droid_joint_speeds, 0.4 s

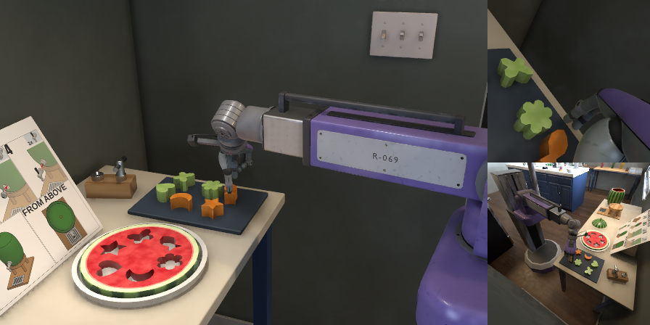R joints 2 89 74 -33 -71 66, 671 -106 65, 0 0 -100, 48 -88 0, 59, tips 15 11 122, 24 85 123, 6 84 123, -9 31 78, -19 33 71. Torso joints 580. Base. Camera 40 841 638, 48 -77 -42, -85 -52 -2

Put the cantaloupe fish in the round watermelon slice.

[0.00, -0.08, 0.002, -0.02, 0.06, 0.04, 0.40, 0.000, 0.011, -0.001, 0.001, -0.003, 0.000, -0.001, -0.003, 0.000, 0.000, 0.000, 0.000, 0.002, -0.001, -0.003, 0.000, 0.000, 0.000, 0.000]
